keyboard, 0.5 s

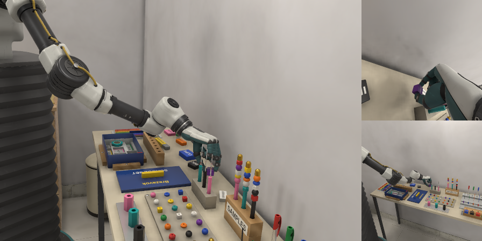R 114 441 956, 20 91 -35, 95 -27 -17, 8, tips 15 31 124, 15 63 125, 7 44 69, -10 40 61, -21 40 55. Base. Camera 494, 2 29 96, 100 -5 0

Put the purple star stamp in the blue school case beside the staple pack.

> a77 r31 w111 k3 e24 l7 x8 middle 0 0 -3 ring 0 1 -3 little 0 1 -3
